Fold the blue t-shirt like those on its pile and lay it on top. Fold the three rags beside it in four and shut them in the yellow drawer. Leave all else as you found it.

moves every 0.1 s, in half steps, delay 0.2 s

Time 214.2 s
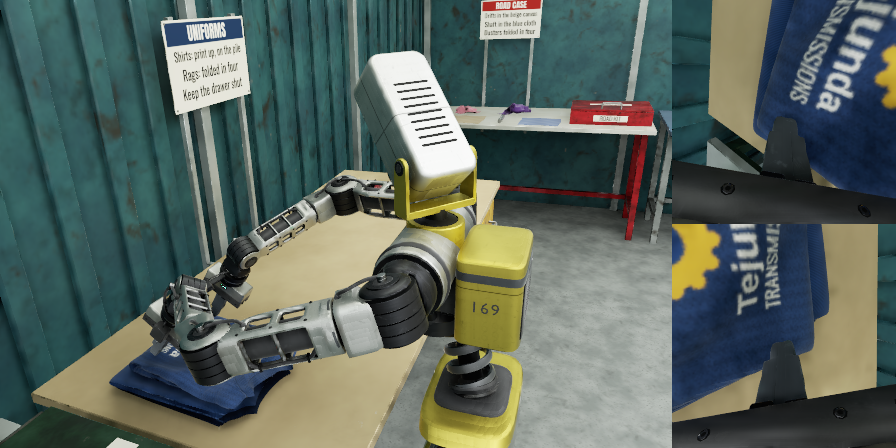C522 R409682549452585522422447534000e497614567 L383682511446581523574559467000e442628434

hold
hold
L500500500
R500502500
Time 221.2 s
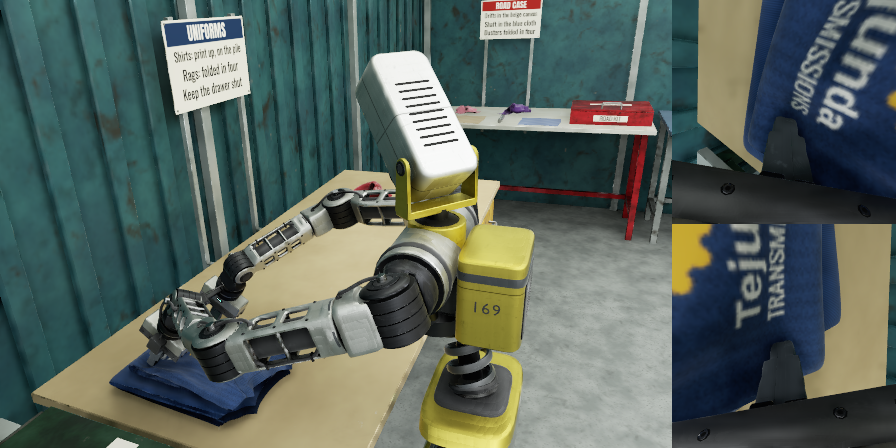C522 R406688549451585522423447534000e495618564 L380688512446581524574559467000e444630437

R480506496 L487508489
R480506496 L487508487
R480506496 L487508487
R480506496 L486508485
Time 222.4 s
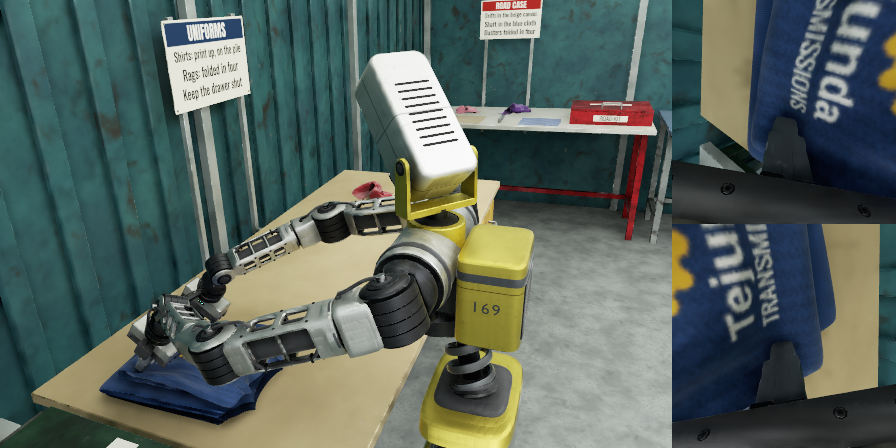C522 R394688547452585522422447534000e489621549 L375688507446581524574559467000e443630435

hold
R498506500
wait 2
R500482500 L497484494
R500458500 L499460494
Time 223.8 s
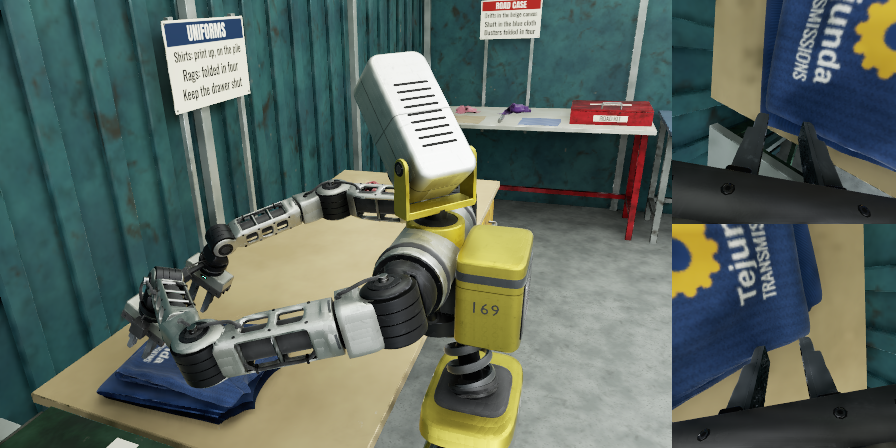C522 R405669546459590518418455536045e494606564 L383668498455587520580549465045e440620421

R568456495492500483500 L551456451492500481500e498470462
R568454495492500483516 L552456453492500481516e500472464
R568454495492500481500 L552456455490500479500
R568456497492500481515 L552456453490500479515
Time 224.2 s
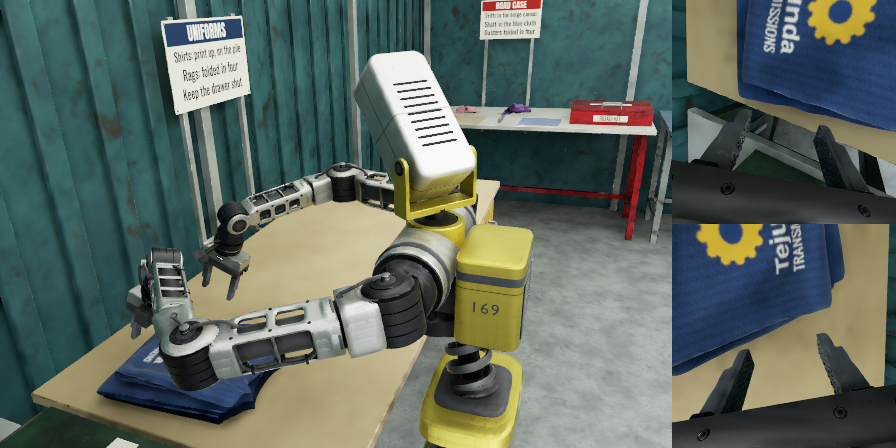C522 R419659545471595513413468538077e500600572 L393659487468594514586535462077e439615413

R568456497492500483500 L552454453492500481500
R570454495492500483516 L552456453492498481516
R568454495492500483500 L552454453492498479500
R562458496492500483500e524472516 L548458457492500481500
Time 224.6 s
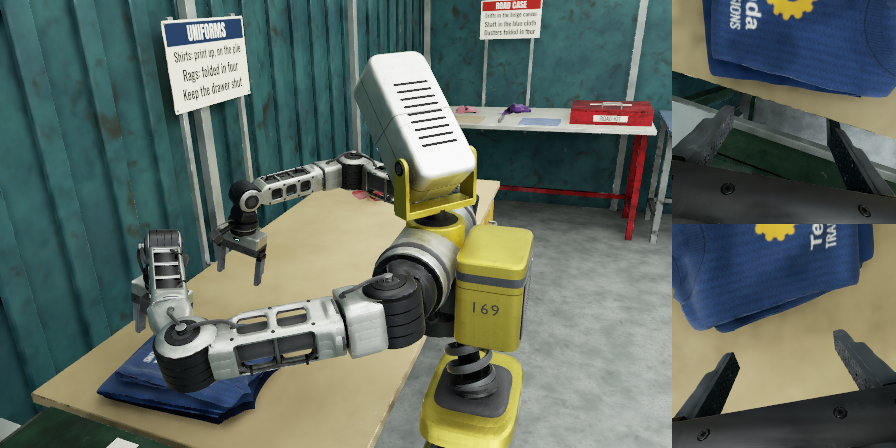C522 R434649544483598508410481540108e506595578 L404649477481598508590520461108e440610406

R540474498e515478509 L529472473495500488500
R514490499e506492503
R500500500500500498500e496506498 L500502500498500498500
Re498502498
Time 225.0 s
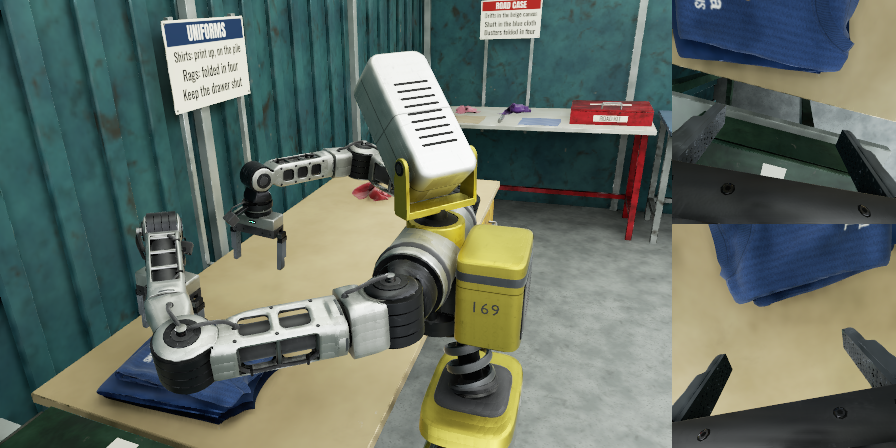C522 R445642543492600504409491540110e510592580 L412642470492600504591509460110e441608403

R500502500 L500500500
hold
hold
hold
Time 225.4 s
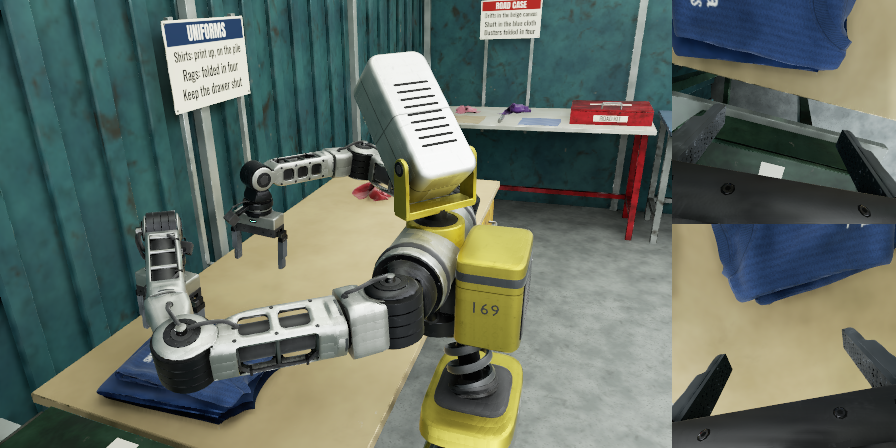C522 R445642544492600504409491540110e510592580 L412642470492600503591508460110e441608403

R504496502498514500500 L504496502500486500500
R509492505498530498495 L509492505502472498495
R511488507498536498500e502496502 L511490507502466498500e498482502
R511490507498536500500e509492505 L511490507502464498500e500474502
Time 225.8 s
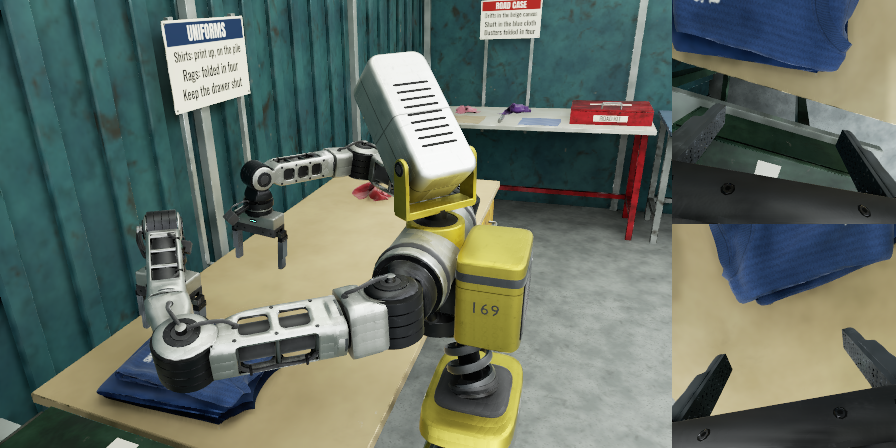C522 R446641544493600504414492550105e510592580 L413641470493600503595508470105e441607404

R513490507498534500500 L513490505500464498500e500478502
R513490507498534498495 L513490505500466498495
R511490505498534498500 L511490507502466498500
R511490505498534500500 L511490507502466498500e499490506
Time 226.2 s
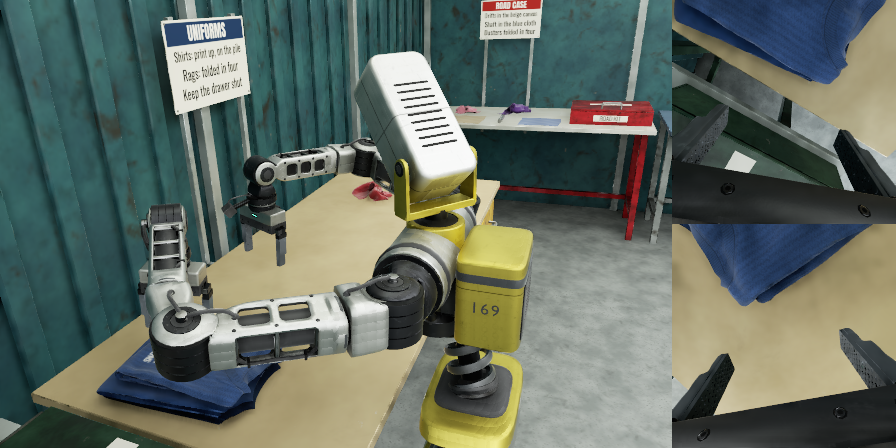C522 R448639545495600504429493571100e512590581 L416639472493600501600507496100e441603405

R513490505498534500500 L511490505500466498500e499484508
R513490507498534498495 L511490505500466498495e499488508
R511490507498534498500 L511490505502466498500e500484504
R509490505498536498500 L511490507502466498500e502474502
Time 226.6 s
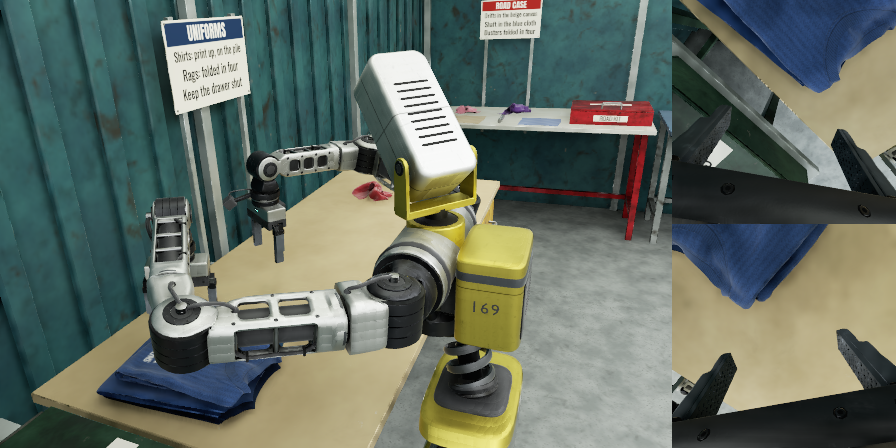C522 R451637547496600504450495586095e514589582 L418637473495600500598505521095e441601406

R513490505498536498500 L513490505502466498500
R513490507498534500495 L513490507500464498495
R511490507498534500500 L511490507500464498500
R511490505498534498500 L511490507502466498500
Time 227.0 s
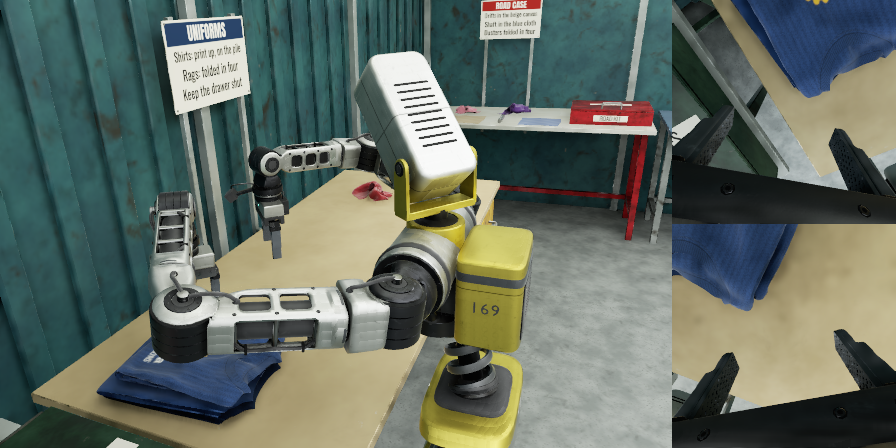C522 R453634548497600503474497597090e516588584 L421635474496600500589503546090e441597407

R511490505498534498500 L511490505502466498500
R511490505498534498495 L511490505500466498495
R511490505498534498500 L511488507500466498500e502480504
R511490505498534500500 L511488507502466498500e504474500
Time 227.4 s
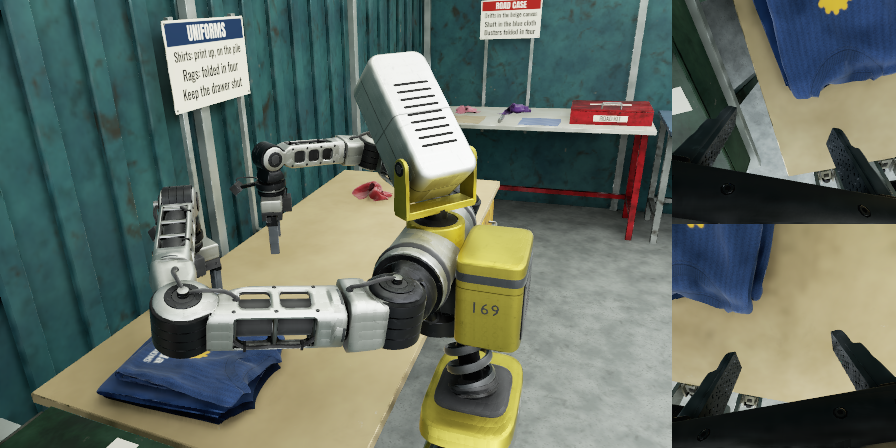C522 R455632549499600502500498600085e518587584 L423632475498600500574502567085e441596408

R511490505500534500500 L511490505502466498500e504478500
R511490507498534498495 L513492505500466498495
R511490507498534498500e512488503 L511490507500466498500
R511490505498532500500 L511490507502468498500
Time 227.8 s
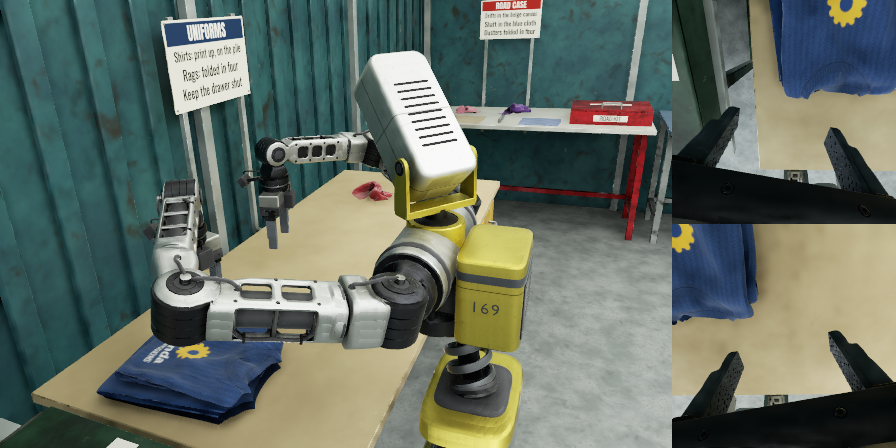C522 R458630550500600501526499597080e520585585 L425630477499600500554501584080e441592408

R506494501500520500500 L506494503502480500500
hold
R500500500
hold
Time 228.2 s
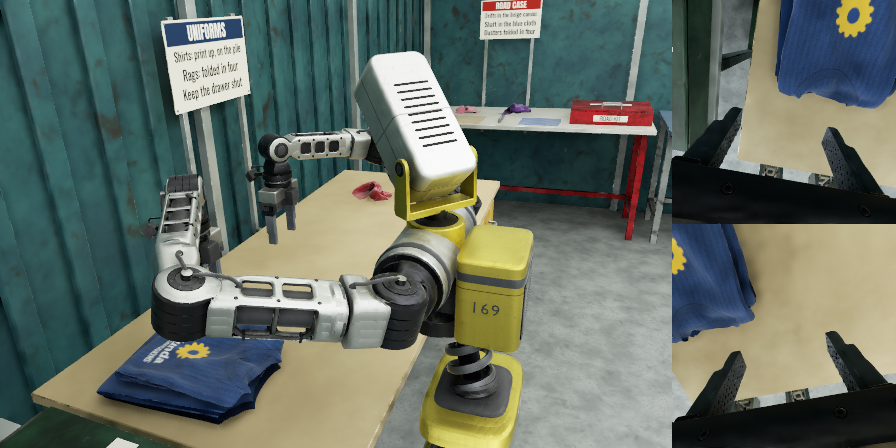C522 R459629551500600500540500591080e521584586 L427629478500600501540500592080e441591409

hold
hold
B497500497
B488500486
B476501472
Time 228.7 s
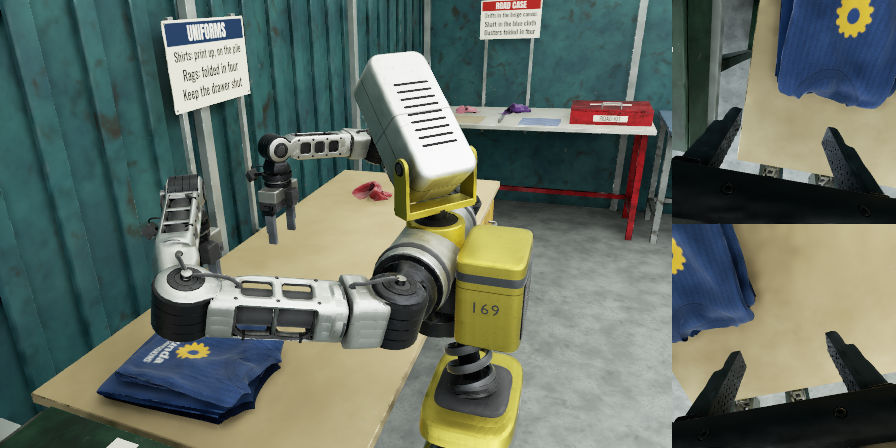C522 R459629551500600500540500591080e522584586 L427629478500600501541499591080e442591409

R506498501 L506496501 B464501457
R506498501500502500500 B454502445
L502498502 B446503436
L502500502 B441504430
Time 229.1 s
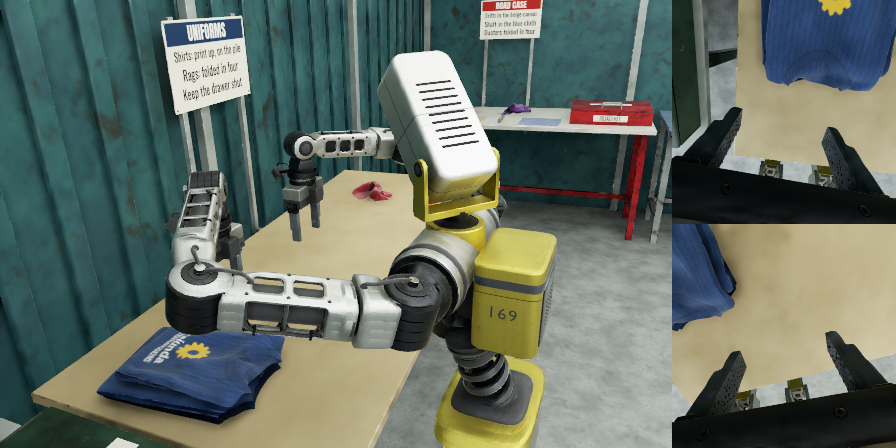C522 R483629555501600500551500586080e549584582 L441629486500600500551499586080e448591416

B439504428
B440504428
B443504431
B448503438
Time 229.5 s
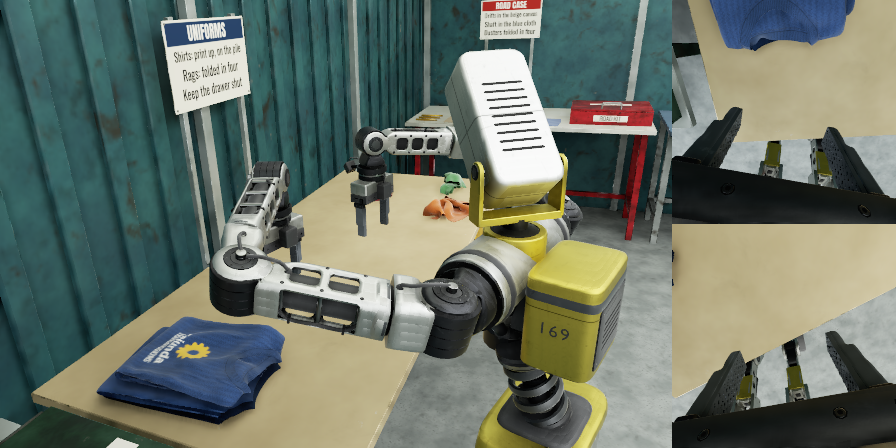C522 R525629553500600500569500573080e595584566 L471629495500600500569500573080e461591425

R498500498500500500500 B456502448
B467502460
L496500500 B479501474
L494502501 B491500488
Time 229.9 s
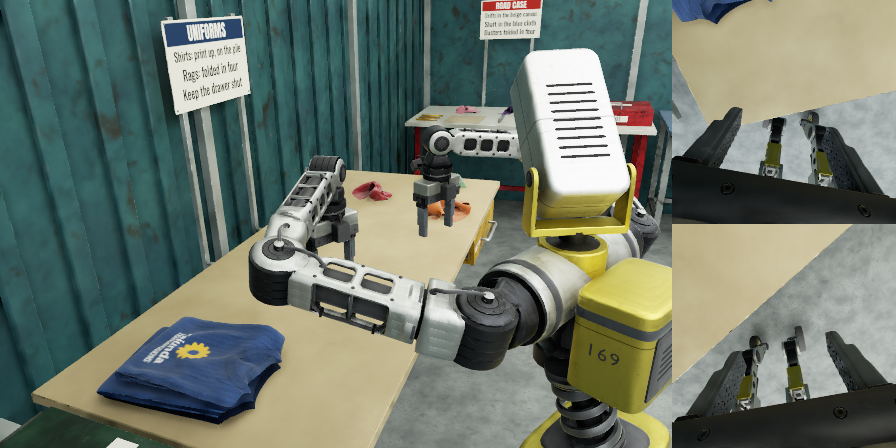C522 R557628546500600500580500561080e628584547 L493629497500600501579500561080e473591430

R494502503 L496502500
R496502502
hold
hold
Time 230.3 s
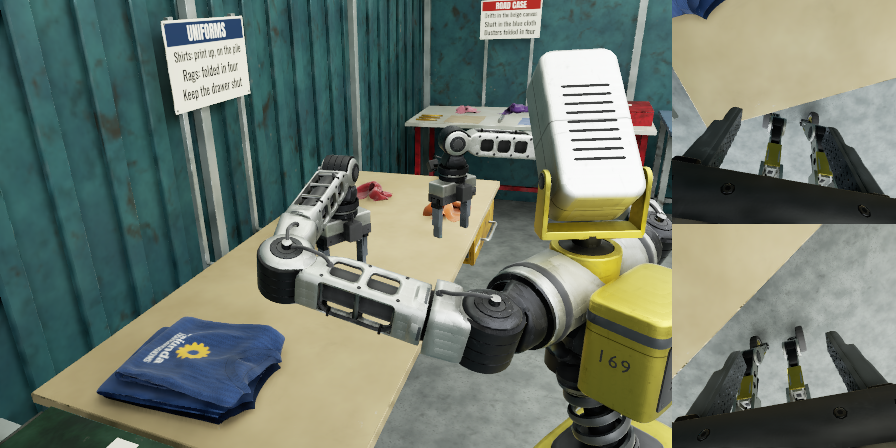C522 R559629545500600500581500559080e631584545 L495629498500600500581500559080e474591431

hold
hold
hold
B500500498
B500500492
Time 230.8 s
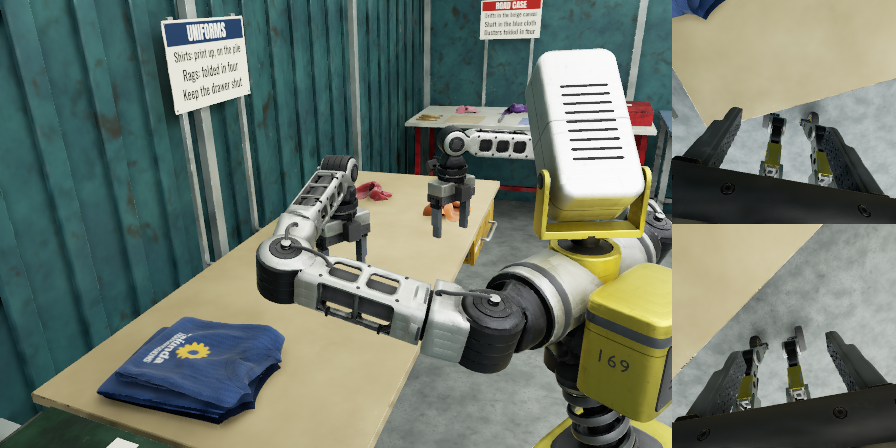C522 R560629545500600500581500559080e631584545 L495629498500600501581499559080e474591431

B500500484
B500500474
R502500500 B500500464
L502500502 B500500456
